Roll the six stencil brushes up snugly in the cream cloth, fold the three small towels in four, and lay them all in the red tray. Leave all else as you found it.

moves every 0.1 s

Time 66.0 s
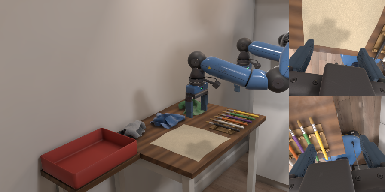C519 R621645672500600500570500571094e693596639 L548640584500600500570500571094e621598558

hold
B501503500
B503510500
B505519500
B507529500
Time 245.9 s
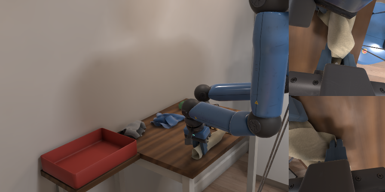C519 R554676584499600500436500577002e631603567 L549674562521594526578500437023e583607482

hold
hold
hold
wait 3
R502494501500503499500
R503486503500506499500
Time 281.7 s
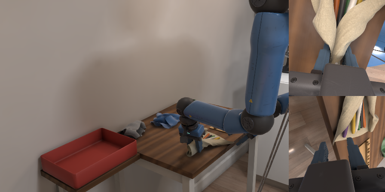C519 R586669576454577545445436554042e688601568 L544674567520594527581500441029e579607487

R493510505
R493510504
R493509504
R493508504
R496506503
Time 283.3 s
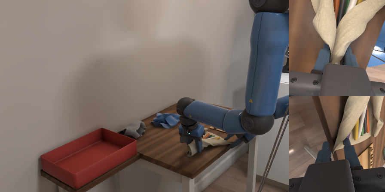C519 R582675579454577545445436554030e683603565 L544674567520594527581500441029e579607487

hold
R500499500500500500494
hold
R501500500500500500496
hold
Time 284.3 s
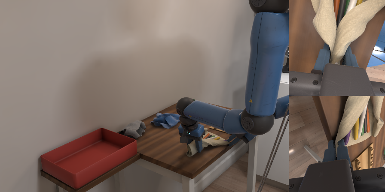C519 R582675579454577545445436554008e683603565 L544674567520594527581500441029e579607487

hold
R500500500500500500507
hold
hold
hold
R500500500500500500497
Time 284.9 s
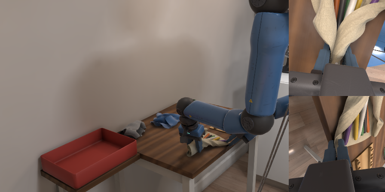C519 R582675579454577545445436554008e683603565 L544674567520594527581500441029e579607487

hold
hold
hold
R500499500500500500497
hold
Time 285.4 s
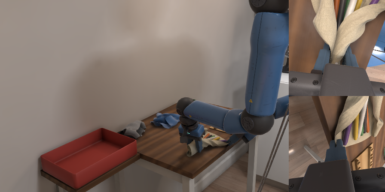C519 R582675579454577545445436554002e683603565 L544674567520594527581500441029e579607487

hold
R500500499500500500504
hold
R500500500
hold
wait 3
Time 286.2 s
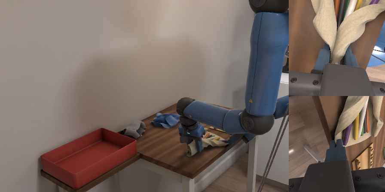C519 R582675579454577545445436554002e683603565 L544674567520594527581500441029e579607487

R499495502498500498500
R499490504496500496500
R498488505495500495500
R498489506495500495500
R497492507494500494500
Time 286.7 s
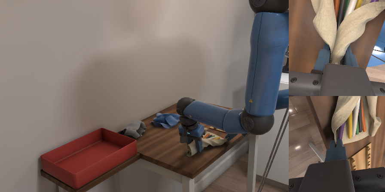C519 R581670582460583539441445559002e683603562 L544674567520594527581500441029e579607487

R496494509493500493500
R494495510493500492500
R493495511493500492500
R494496511493500492500
R495497510493500492500
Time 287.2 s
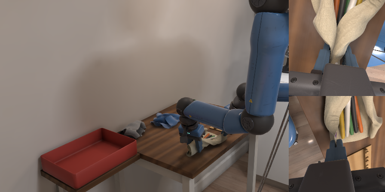C519 R578667587473593526434462565002e673605558 L544674567520594527581500441029e579607487

R494499510493500493500
R493499510494500493500
R493500509494500493500
R493500509494500494500
R494500509494500494500
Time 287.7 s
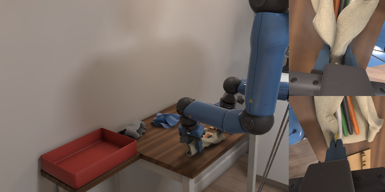C519 R574667593485598515430479568002e661607560 L544674567520594527581500441029e579607487

R494499509494500494500
R493499509494501494500
R493500510494501494500
R493500510494500494500
R492501510494499494500
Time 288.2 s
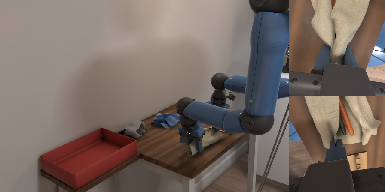C519 R571667598496600503429495570002e648606565 L544674567520594527581500441029e579607487

R492502510495500494500
R492502510495500494500
R492502510494500494500
R492502510494500494500
R493503508495500494500
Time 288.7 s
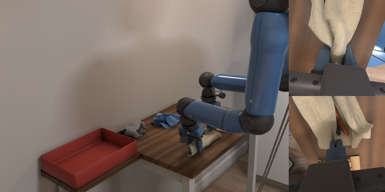C519 R566669603508599492429511569002e634603572 L544674567520594527581500441029e579607487

R494504507495500495500
R494504507495500495500
R494503506496500495500
R496502504
hold
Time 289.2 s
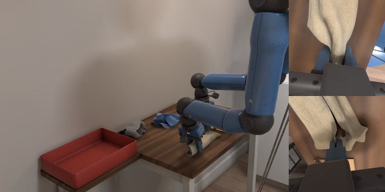C519 R563671606515598485430521568002e624599578 L544674567520594527581500441029e579607487

hold
hold
R500500500500500500510
R500500501499500500516
R499500501
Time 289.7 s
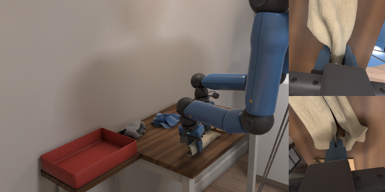C519 R563671606515598485430521568010e624599578 L544674567520594527581500441029e579607487

R499499501500500501521
R499495500502500502500
R500490499503501503506
R500488498503500503500
R500488497502500504518
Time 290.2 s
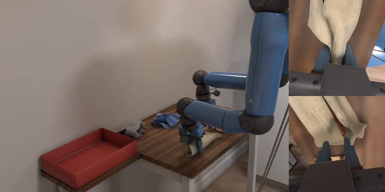C519 R563667606510599489429515569036e627600576 L544674567520594527581500441029e579607487

R499491493499500508500
R498495489496499511522
R498496487495499513500
R498496485494499514523
R498497484494498514500
